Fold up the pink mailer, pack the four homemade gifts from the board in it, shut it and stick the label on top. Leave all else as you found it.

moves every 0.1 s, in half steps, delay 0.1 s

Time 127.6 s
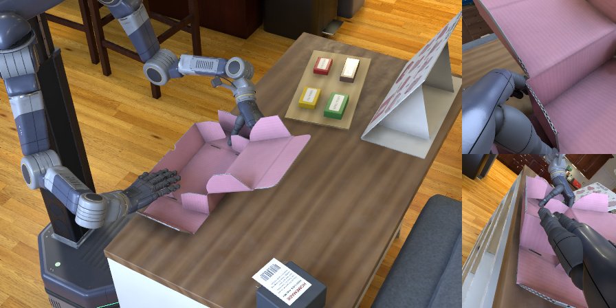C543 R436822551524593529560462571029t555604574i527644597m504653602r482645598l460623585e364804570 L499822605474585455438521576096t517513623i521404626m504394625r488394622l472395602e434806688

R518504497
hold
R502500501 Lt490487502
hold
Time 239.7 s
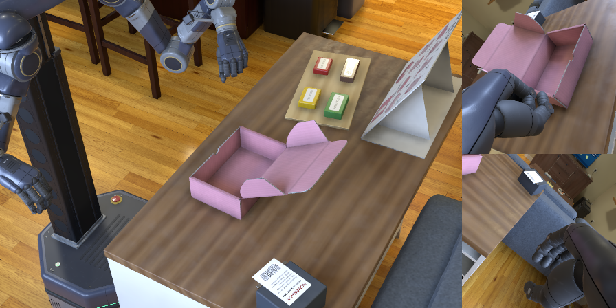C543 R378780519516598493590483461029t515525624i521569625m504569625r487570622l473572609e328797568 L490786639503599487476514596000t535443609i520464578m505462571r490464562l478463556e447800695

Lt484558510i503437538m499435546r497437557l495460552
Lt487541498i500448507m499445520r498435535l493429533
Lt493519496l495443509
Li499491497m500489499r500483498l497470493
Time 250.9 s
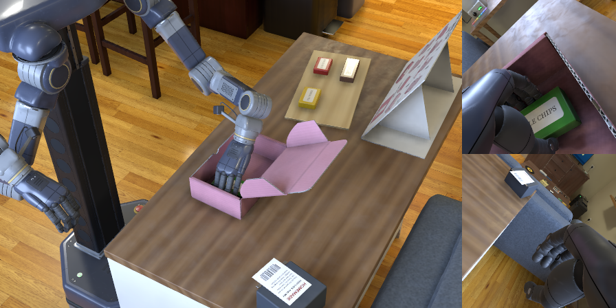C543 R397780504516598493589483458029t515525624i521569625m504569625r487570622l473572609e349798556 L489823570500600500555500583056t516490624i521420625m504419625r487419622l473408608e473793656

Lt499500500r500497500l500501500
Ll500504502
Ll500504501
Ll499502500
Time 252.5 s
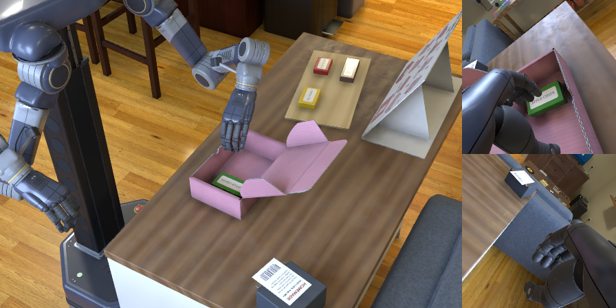C543 R397780505516598493589483458029t515525624i521569625m504569625r487570622l473572609e349798556 L497798599501600500533500594073t515497624i521409625m504409625r487409622l473407608e474797669

L574498614499454502500
L578500613502454501500
L581498612502454501500
L584500609502454501500
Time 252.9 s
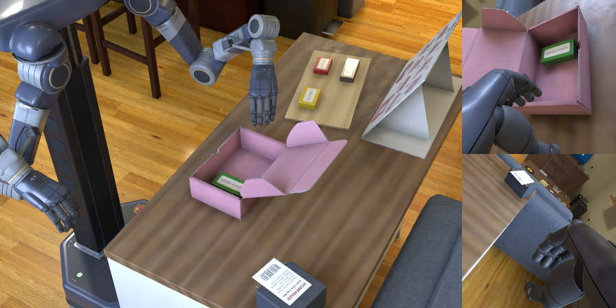C543 R397780504516598493589483458029t515525624i521569625m504569625r487570622l473572609e349798556 L511798620500600499503501600073t515497624i521409625m504409625r487409622l473407608e472800677

L587500603502454499500
L590500600501454498500
L593502599500456500500
L593502597500456500500
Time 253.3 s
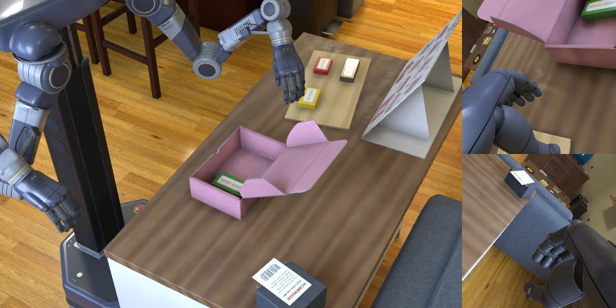C543 R397780504516598493589483458029t515525624i521569625m504569625r487570622l473572609e349798556 L531798643500600499468501595073t515497624i521409625m504409625r487409622l473407608e473799684

L594502595501454498500e524478532
L596502595502454499500
L593502597502456499500
L594500595501456498500
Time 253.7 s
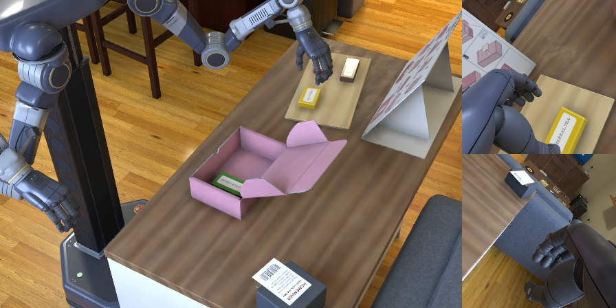C543 R397780505516598493589483458029t515525624i521569625m504569625r487570622l473572609e349798556 L552799665499600500438500578073t515497624i521409625m504409625r487409622l473407608e478795691

L596500595501454498500
L594502595501454498500
L592504594501456498500
L584510586501460498500
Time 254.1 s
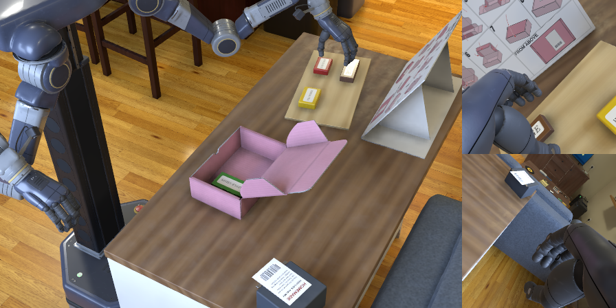C543 R397780505516598493589483458029t515525624i521569625m504569625r487570622l473572609e349798556 L576800689499600499413499549073t515497624i521409625m504409625r487409622l473407608e487783697

L571522572501466496500
L544548543503478497500
L517564515
L502546501501498498500
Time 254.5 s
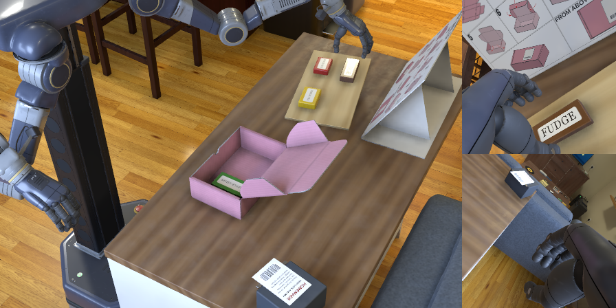C543 R397780505516598493589483458029t515525624i521569625m504569625r487570622l473572609e349798556 L586809699499600500406499533073t515497624i521409625m504409625r487409622l473407608e490779698

hold
L498502499
L498500499
hold
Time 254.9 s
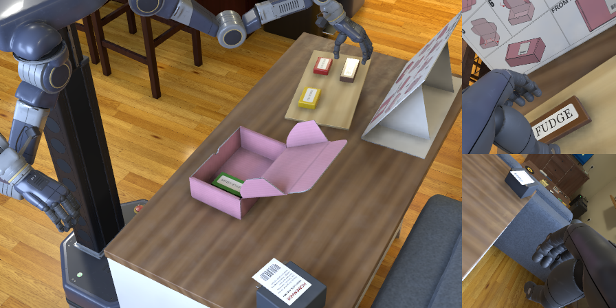C543 R397780505516598493589483458029t515525624i521569625m504569625r487570622l473572609e349798556 L586811699500600500405500533073t515497624i521409625m504409625r487409622l473407608e489780698

hold
hold
L499498498
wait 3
L500524500
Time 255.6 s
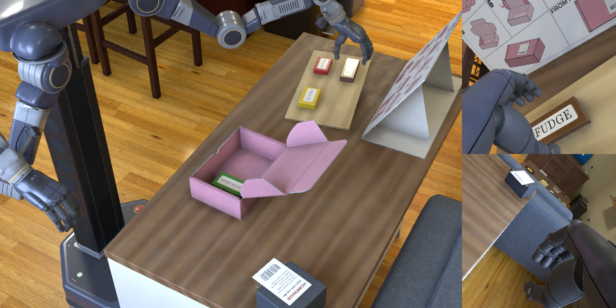C543 R397780505516598493589483458029t515525624i521569625m504569625r487570622l473572609e349798556 L587811699500600500406500533073t515497624i521409625m504409625r487409622l473407608e489780698

L500550500500498500500
L498552499
L498536499
L498518499
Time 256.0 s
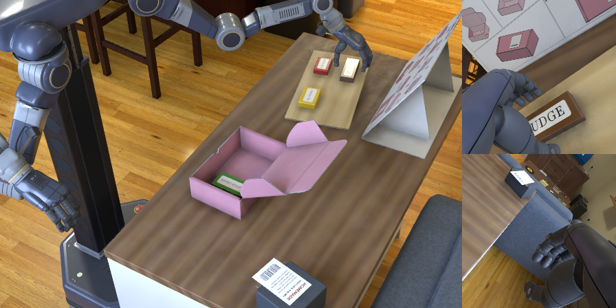C543 R397780505516598493589483458029t515525624i521569625m504569625r487570622l473572609e349798556 L587821699500600500405500532073t515497624i521409625m504409625r487409622l473407608e488782697

hold
hold
L498498501
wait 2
L497500503
hold
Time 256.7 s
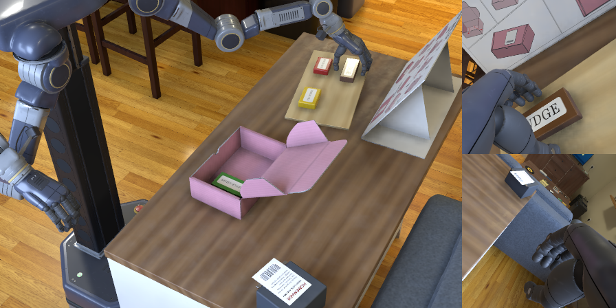C543 R397780505516598493589483458029t515525624i521569625m504569625r487570622l473572609e349798556 L587822699500600500405500532073t515497624i521409625m504409625r487409622l473407608e488783697

L498498501
hold
L498498499
Lt500495500i500505500m500505500r500505500l500505501
hold
Li500505500m500505500l500505501
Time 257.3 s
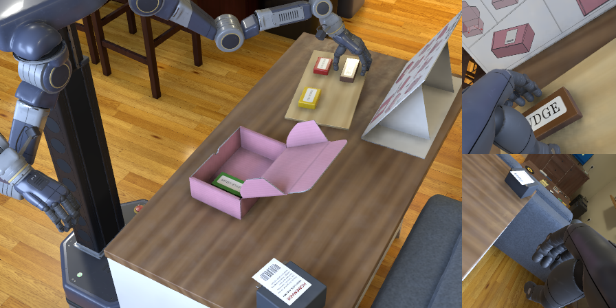C543 R397780505516598493589483458029t515525624i521569625m504569625r487570622l473572609e349798556 L587822699500600500405500532068t515495624i521412625m504411625r487412622l473410609e488783697

Lt500496500i500505500m500505500r500505500l500506500
Lt500496500i500505500m500505500r500505500
Lt500496500i500505500m500505500r500505500l500505500
Lt500496500i500505500m500505500r500505500l500505500
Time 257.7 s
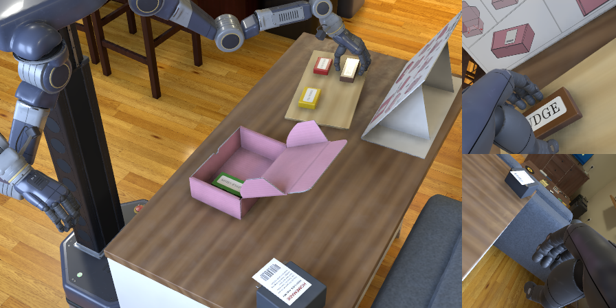C543 R397780505516598493589483458029t515525624i521569625m504569625r487570622l473572609e349798556 L587822699500600500405500532058t515490624i521418625m504417625r488417622l473417609e488783697

Lt500496500i500505500m500505500r500505500l500506500
Lt500496500i500505500m500505500r500505500l500505500
Lt500496500i500505500m500505500r500505500l500505500
Lt500496500i500505500m500505500r500505500l500505500
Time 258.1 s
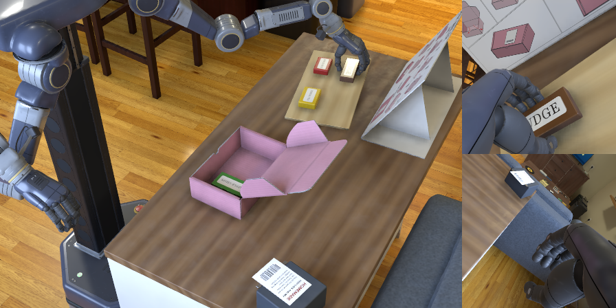C543 R397780505516598493589483458029t515525624i521569625m504569625r487570622l473572609e349798556 L587822699500600500405500532047t515486624i521424625m504423625r488423622l473423609e488783697

Lt500496500i500505500m500505500r500505500l500505500
Lt500499500i500501500m500501500r500506500
Lt500492499i500503499m500501499r500501500
Lt501485498i500506499m500502499r500502499
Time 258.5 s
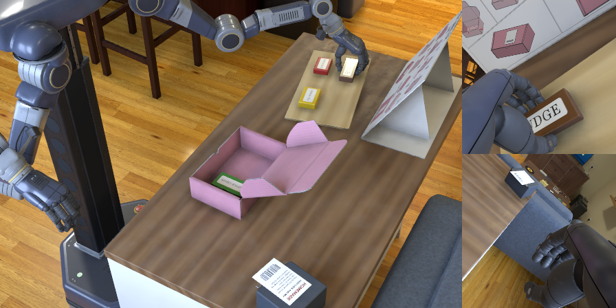C543 R397780505516598493589483458029t515525624i521569625m504569625r487570622l473572609e349798556 L587822699500600500405500532042t515485625i521427626m504427626r487428622l473429609e488783697

Lt501480496i500508498m500504498r500503499
Lt501482497m500504499r500503499
Lt500481497i500511498m500506499l500502500
hold
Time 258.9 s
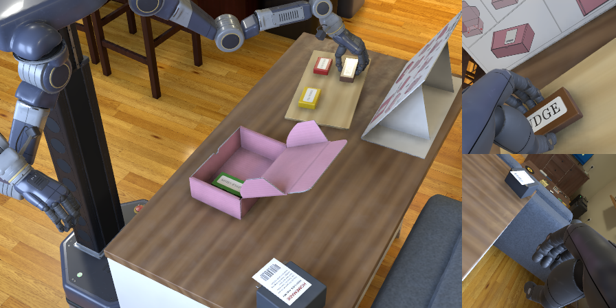C543 R397780505516598493589483458029t515525624i521569625m504569625r487570622l473572609e349798556 L587822699500600500405500532040t516482624i521427625m504427625r487428622l473429609e488783697

hold
Lt500482496
L496478499
L495440496500502500500
L481420480500508500500
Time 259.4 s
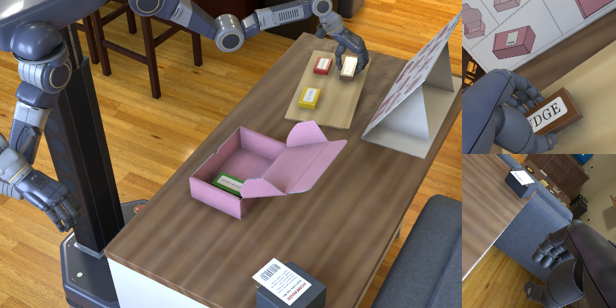C543 R397780505516598493589483458029t515525624i521569625m504569625r487570622l473572609e349798556 L586817698500600500405500533040t516483624i521428625m504428625r487428622l473431609e488782697

L457426455500520500500
L436444432500530500500
L424456416500536500500
L418470408499540502500e475530487
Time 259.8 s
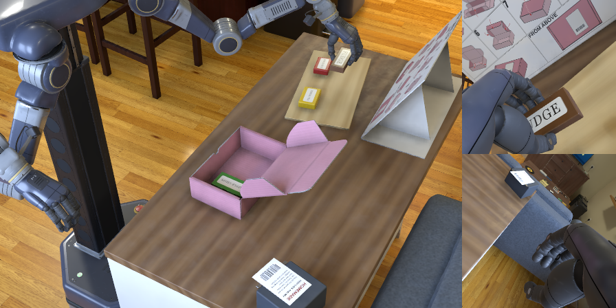C543 R397780505516598493589483458029t515525624i521569625m504569625r487570622l473572609e349798556 L576804687501600500412501548040t516483624i521428625m504428625r487428622l473431609e486785696

L414480405499544502500
L412488405499544502500
L413494403499542502500
L413496403499544502500t499481497i499510498
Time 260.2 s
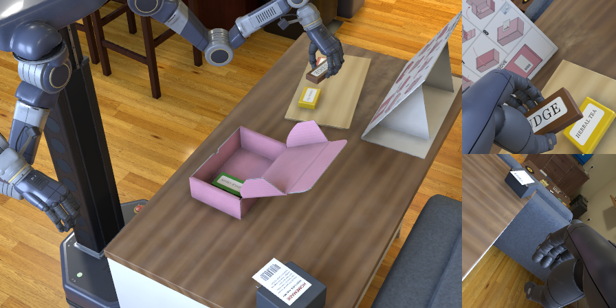C543 R397780505516598493589483458029t515525624i521569625m504569625r487570622l473572609e349798556 L556800663501600500434500576040t516483624i521428625m504428625r487428622l473431609e479794690

L413496403499544502500
L413496403499544502500
L410496404498544501500
L412496405498544501500
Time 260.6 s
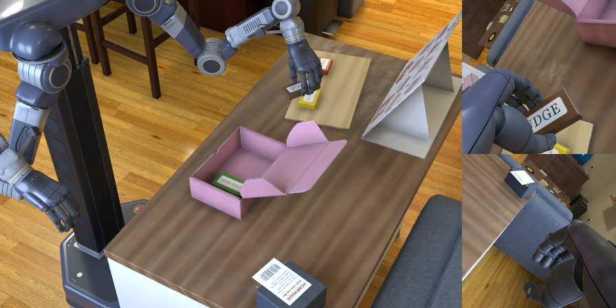C543 R397780505516598493589483458029t515525624i521569625m504569625r487570622l473572609e349798556 L539800644500600500459500591040t515483625i521428625m504428625r487428622l473431609e476797686

L412498405500544500500
L414498405500544500500
L414498405499546502500
L415498404499546502500
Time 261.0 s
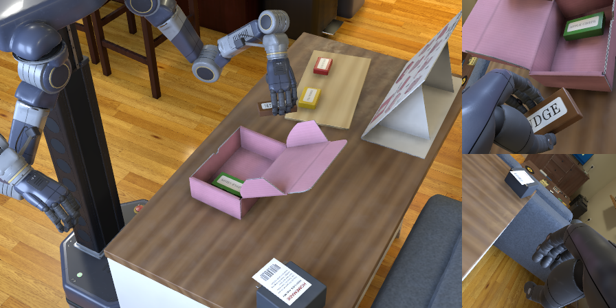C543 R397780504516598493589483458029t515525624i521569625m504569625r487570622l473572609e349798556 L518799620500600500497500600040t515483625i521428625m504428625r487428622l473431609e473799678

L417498404498546501500
L416498406498548499500
L414498405500548500500
L419498405500546500500e516476450
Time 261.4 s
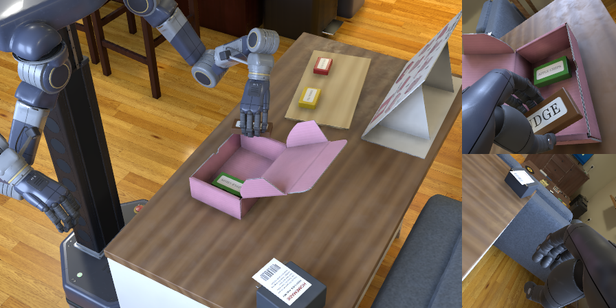C543 R397780504516598493589483458029t515525624i521569625m504569625r487570622l473572609e349798556 L501799601501600500529499596040t515483625i521428625m504428625r487428622l473431609e474797671

L427502403498542501500
L448514404498532501500
L479530405498516499500t499481496r501502499
L500548427498506499500
